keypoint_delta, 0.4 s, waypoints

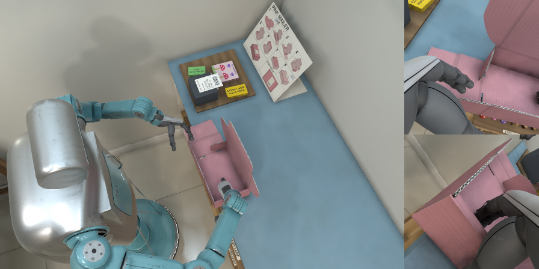R 60 1331 369, 24 97 0, -41 10 91, 80, tips 15 -1 124, 21 93 125, 4 95 125. L -130 1231 569, 34 58 -74, -64 -43 -63, 88, tips 15 4 125, 21 -98 126, 4 -101 126. Base. Camera 1354, -4 90 44, 100 4 0

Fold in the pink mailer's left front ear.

R498511503505496487502504495t500500500i501509499m500500500 L459549478506508507497496496t500495500i500504499m500505500 B500500500
